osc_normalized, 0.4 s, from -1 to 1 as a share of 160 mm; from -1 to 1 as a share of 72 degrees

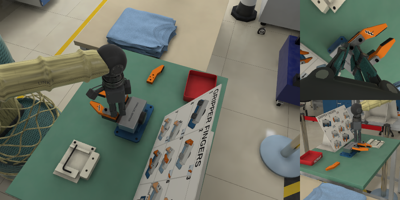R 796 -15 101, 0 -1 -100, -55 84 0, 16. Camera 1060 -401 787, -21 55 -81, 92 38 2

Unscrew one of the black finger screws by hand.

[0.005, -0.075, 0.000, 0.000, -0.006, -0.683, 0.72]
